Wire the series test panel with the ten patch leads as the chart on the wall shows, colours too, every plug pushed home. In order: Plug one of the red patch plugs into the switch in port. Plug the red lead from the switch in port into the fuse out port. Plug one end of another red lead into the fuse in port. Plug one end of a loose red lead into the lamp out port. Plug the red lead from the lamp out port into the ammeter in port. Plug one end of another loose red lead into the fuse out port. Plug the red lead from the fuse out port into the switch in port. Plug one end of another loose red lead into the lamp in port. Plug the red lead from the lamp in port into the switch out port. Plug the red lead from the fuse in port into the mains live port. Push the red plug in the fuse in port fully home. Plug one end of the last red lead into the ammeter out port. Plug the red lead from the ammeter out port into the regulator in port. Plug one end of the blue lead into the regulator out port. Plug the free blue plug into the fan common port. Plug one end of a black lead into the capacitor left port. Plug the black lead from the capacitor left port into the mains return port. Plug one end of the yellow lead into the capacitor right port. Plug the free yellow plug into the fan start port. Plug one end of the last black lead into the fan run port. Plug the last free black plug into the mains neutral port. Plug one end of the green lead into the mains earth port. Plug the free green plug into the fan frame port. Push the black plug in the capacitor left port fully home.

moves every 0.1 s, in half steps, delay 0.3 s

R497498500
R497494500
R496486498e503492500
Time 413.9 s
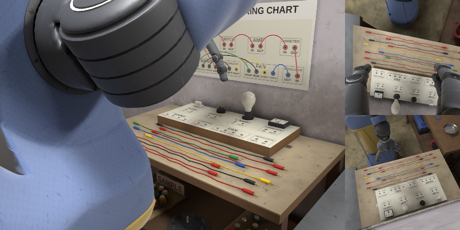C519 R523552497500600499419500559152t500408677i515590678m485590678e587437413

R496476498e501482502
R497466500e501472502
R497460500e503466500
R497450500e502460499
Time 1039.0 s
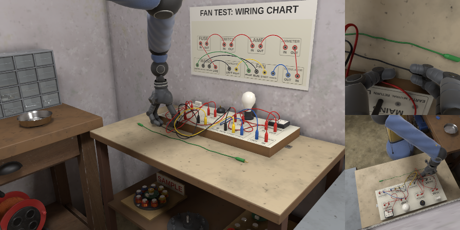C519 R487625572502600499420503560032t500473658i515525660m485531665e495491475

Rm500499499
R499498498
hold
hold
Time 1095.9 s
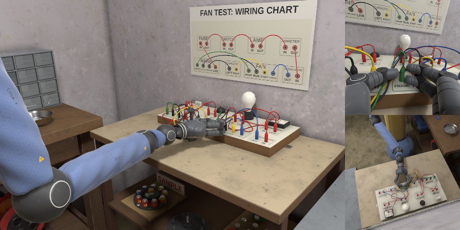C519 R544612539579508561561496421016t500479659i515519660m485518660e429592389

Rm500501501
Rt500500501
Rt500501500m500500501
R495496497t500501500
R487496490t500501500m500499501
R475490482t500501500
R460482474t500501500m500498500e483506467
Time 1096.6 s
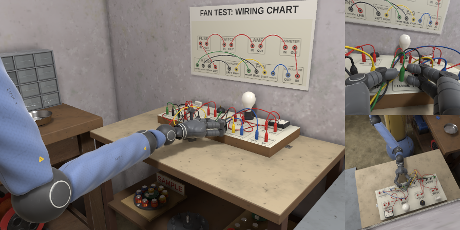C519 R544612539579508560561496421018t500479659i515518660m485520660e429592389

R457476458498500504500e482504450
R464472439494500508500e484502435
R474468425489500515500t500494500i500506500m500506499e489498425
R477462420484500521500e495496426
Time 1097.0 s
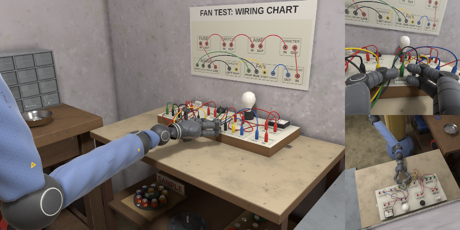C519 R537609533579510560561497421016t500480658i515518660m485519661e425593380

R480452426487498519500t500492500i500508500m500508499e505490428
R485440439495494512500t500489501i500511500m500511500e515486427
R492434441501488510500e533476412
R497438434500480513500e558458386
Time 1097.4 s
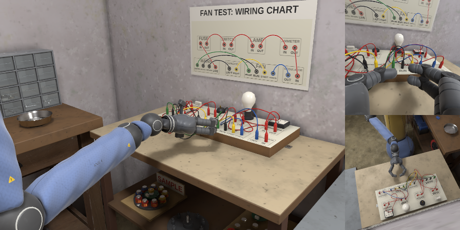C519 R532602516576526559562497422027t500474659i515524660m485524660e423592363

R484436438496476517500t500498500e574446383
R462430451485476520500t500500499
R452434465479482518500t500500499
R457442474479488512500
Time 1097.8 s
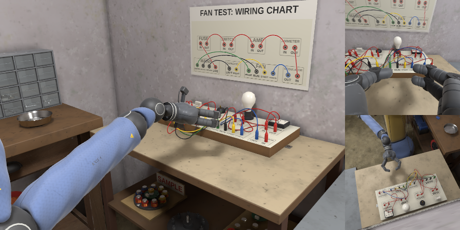C519 R529588502565534568571503430045t500465659i515533660m485533660e433585341

R469456482485492507500
R483468483490496503500
R493480488494496502500
R496488493
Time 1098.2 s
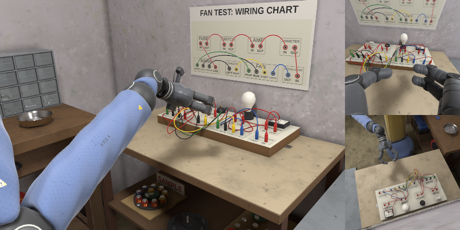C519 R521578496555548568577501436045t500466658i515533660m485533660e443578333

R497492497e518488493
R496494501
hold
R497496500
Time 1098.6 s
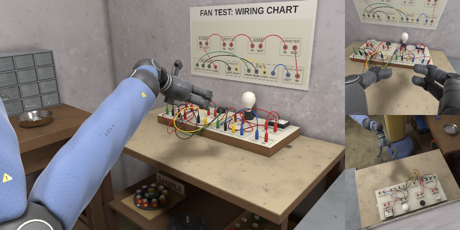C519 R520574493553552567578500438045t500466658i515533660m485533660e449575330

hold
hold
hold
R500496506504494502500t500506500i500492500m500492500
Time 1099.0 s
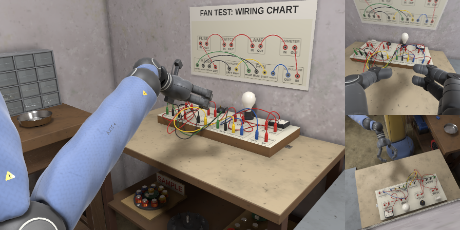C519 R520574494553552567578500438045t500466658i515533660m485533660e450574330

R502496512511486501500i500490500m500490500
R507498515518478503500t500506500i500495500m500495500
R509502516525472505500t500504500i500495500m500495500
R511502519531466506500
R515504524534460506500t500502500
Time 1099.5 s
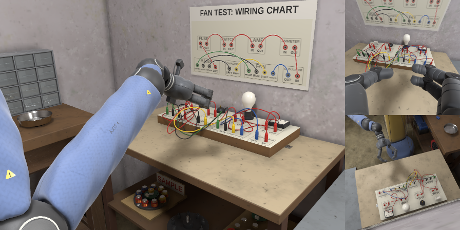C519 R520574496548548573583504444033t500470658i515526660m485526660e452572327

R518506527535456507500t500503500
R519506529536456509500t500500499i500499500m500499500
R521504532536456509500t500504498i500495498m500495498
R521506534535456507500t500501500i500499500m500499500
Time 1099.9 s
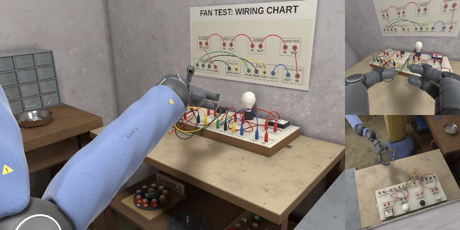C519 R522575501527534590592517466027t500473659i515523660m485523660e455569325

R521504534531460506500t500504499i500497499m500497499
R520502536527464504500t500500501i500502501m500502501
R517502536523466502500i500502501
R515502534517470499500
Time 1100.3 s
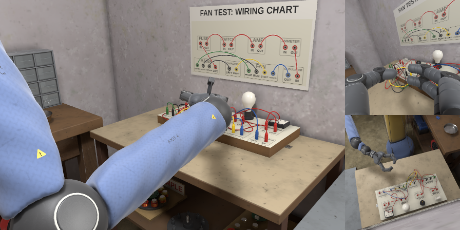C519 R527576509491506599596527507021t500476658i515520659m485520659e469566337

R514500532513474497500
R511498532512476498500m500501500
R510498531507478496500
R510498531505480493500
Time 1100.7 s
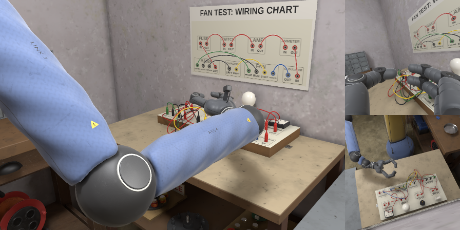C519 R531577517467490594591525534023t500476658i515522660m485522660e485560355

R509498529504480492500
R506498529501482492500
R506496529498484491500
R505496527495484488500
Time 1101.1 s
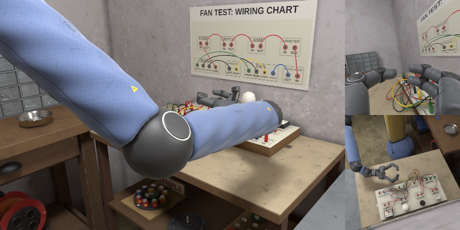C519 R533577523454485587585520549023t500476658i515522660m485522660e496552368

R505496527494484484500
R502496527493484482500
R500496528492484481500
R499496530489482478500
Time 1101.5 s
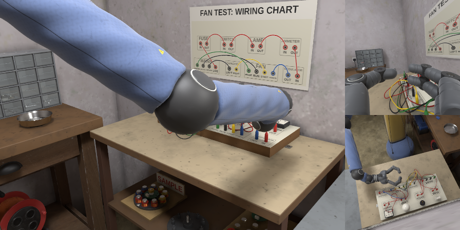C519 R535578529442488581579515559023t500476658i515522660m485523660e508539383

R497496531485482473500
R496494532481482469500
R494496534479482466500
R491496536477482460500
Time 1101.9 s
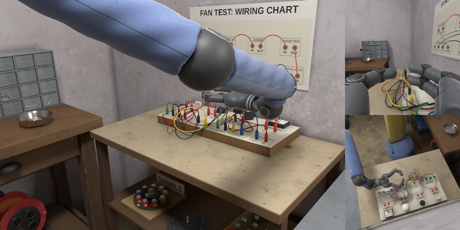C519 R536579536430503572572507569023t500476658i515522660m485523660e520517403

R487498537472478451500
R484500537468476443500
R482500538467478442500
R478502536465480440500
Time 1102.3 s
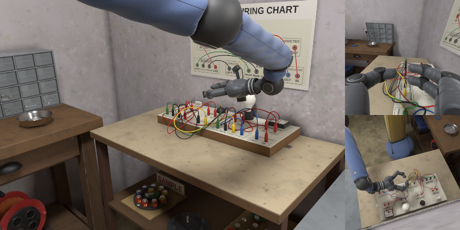C519 R535580544426533559562499578023t500476658i515522660m485523660e524498418

R477504532467480439500
R473506530466482437500
R473510527467484436500
R473512527470484439500e464446591
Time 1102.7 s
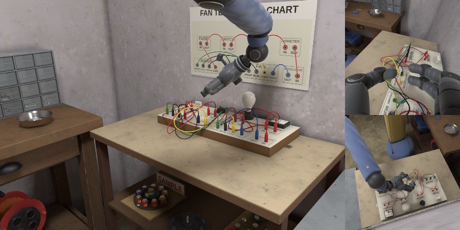C519 R533583551442574535547495588023t500476658i515522660m485523660e524480432

R475512523475488448500e461458590
R479512518480490457500
R482514510487492469500
R482514507490496479500
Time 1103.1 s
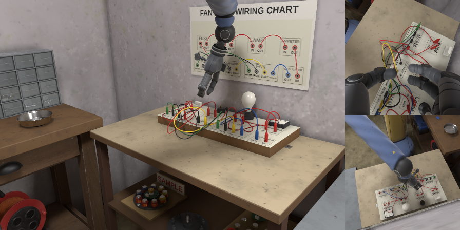C519 R530586556478597510534497594023t500476658i515522660m485523660e519467448

R488510502495498488500
R491504502498498494500
R494502500
hold
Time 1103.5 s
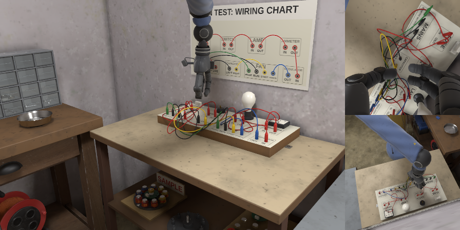C519 R528590558498600501529500596023t500476658i515522660m485523660e515466455

hold
hold
hold
R496522498
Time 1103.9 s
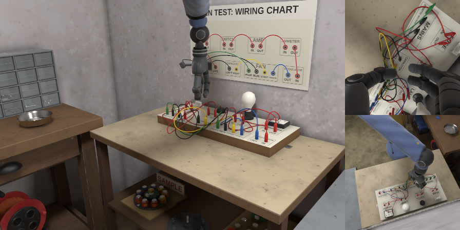C519 R528590558500600500529500596023t500476658i515522660m485523660e514466456

R495546497
R495552497
R496542498
R496536495
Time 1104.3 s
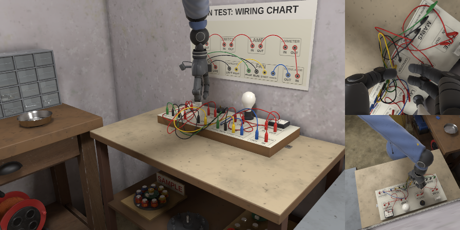C519 R528596558500600500529500596023t500476658i515522660m485523660e513470457

R496530493
R494526490
R495524488e495516509
R496516493
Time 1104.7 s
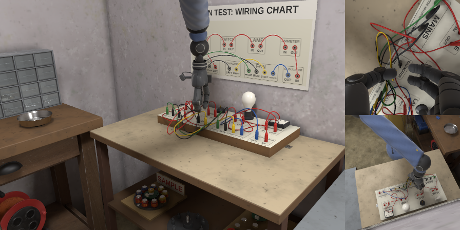C519 R527605557500600500529500596023t500476658i515522660m485523660e512475458

R496510498t500499501
hold
hold
hold
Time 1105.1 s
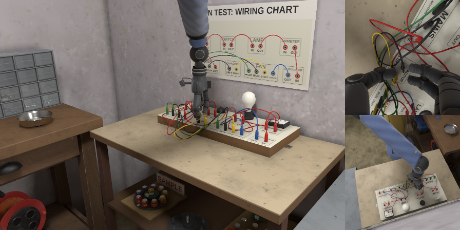C519 R527610556500600500529500596023t500476658i515522660m485523660e512477457

Rt500505500i500495500m500495500
hold
Rt500505500i500495500m500495500
Rt500503500i500495500m500495500
Rt500503500i500495500m500495500
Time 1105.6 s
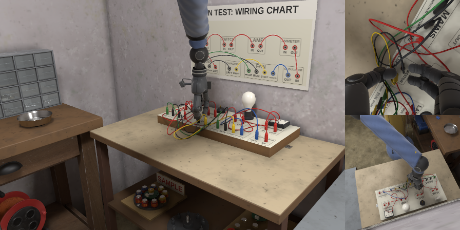C519 R527610556500600500529500596020t500478659i515520660m485521660e512477457

Rt500503500i500495500m500495500
Rt500504500i500495500m500495500
Rt500504500i500495500m500495500
Rt500504500i500501500m500495500
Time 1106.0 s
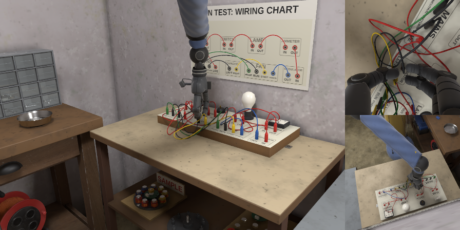C519 R527610556500600500529500596010t500482659i515514660m485515660e512477457

Rt500504500i500501500m500495500
Rt500499500m500495500
Rm500495500
Rt500500499i500499499m500500499
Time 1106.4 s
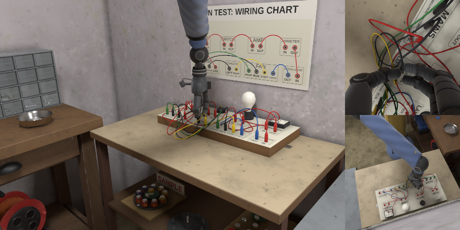C519 R527610556500600500529500596002t500486659i515512661m485509660e512477457

R497498500t500508496i500494497m500497497
Rt500514492i500489494m500493494
Rt500517490i500486492m500489493
Ri500485492
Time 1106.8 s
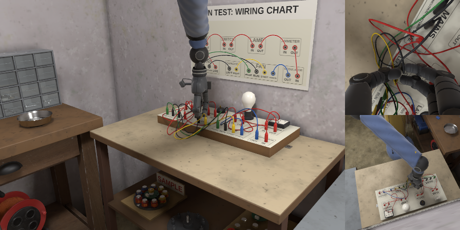C519 R527610556500600500529500596001t500486658i515513660m485505660e512477457

Ri500484491
Rt500511493i500493497m500493497
Rt500509495i500496499m500494498
R498500501t500507496i500498500m500496499
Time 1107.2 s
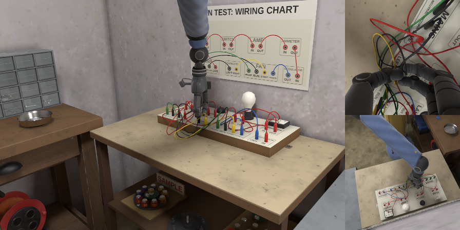C519 R527610556500600500529500596000t500493656i515504656m485501656e512477457

R498502501t500505498i500500501m500497500
R498506501t500503499i500501501m500499501
R498508501t500501500i500503502m500500502
R500510500t500501500m500501501
R500510500
R500510500m500500501
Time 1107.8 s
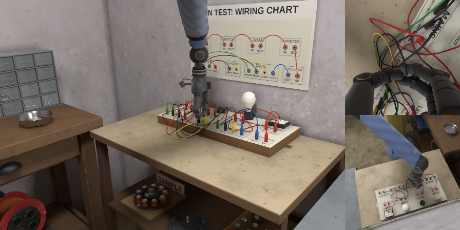C519 R527610556500600500529500596000t500492657i515504656m485502657e512478457

R502508499t500503499
R502508499
hold
Rt500505498i500502503m500499500
